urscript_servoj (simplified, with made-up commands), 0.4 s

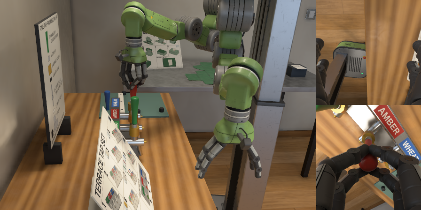R joints -49 20 81 8 126 140 -155, 418 196 262, 0 0 -100, 87 -50 0, 0, tips 20 -5 144, 18 7 145, -18 6 144, -18 -5 145. L joints 85 -20 84 53 112 157 -146, 115 596 188, 0 0 -100, 99 13 0, 126, tips 18 74 147, 18 -74 147, -18 -74 147, -18 74 147. Torso joints 753. Base. Camera 278 1280 648, 4 -92 -39, -100 -6 4
right: servoj([-0.8595, 0.3539, 1.4129, 0.1356, 2.1997, 2.4482, -2.7035])
right: rq_move(255)
right: set_thumb([0.020, -0.005, 0.144])
right: set_index([0.018, 0.007, 0.145])
right: set_middle([-0.018, 0.006, 0.144])
right: set_ring([-0.018, -0.005, 0.145])
left: servoj([1.4860, -0.3543, 1.4599, 0.9240, 1.9541, 2.7439, -2.5409])
left: rq_move(0)
left: set_thumb([0.018, 0.074, 0.147])
left: set_index([0.018, -0.074, 0.147])
left: set_middle([-0.018, -0.074, 0.147])
left: set_ring([-0.018, 0.074, 0.147])
set_torso([0.753])
set_base([0.000, 0.000, 0.0000])

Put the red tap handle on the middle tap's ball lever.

right: servoj([-0.8597, 0.3429, 1.4044, 0.1528, 2.2067, 2.4400, -2.6963])
right: set_thumb([0.019, 0.008, 0.137])
right: set_index([0.018, -0.017, 0.132])
right: set_middle([-0.018, -0.015, 0.133])
right: set_ring([-0.018, 0.018, 0.132])
left: servoj([1.4860, -0.3546, 1.4615, 0.9229, 1.9570, 2.7408, -2.5387])
set_base([0.000, 0.000, 0.0001])
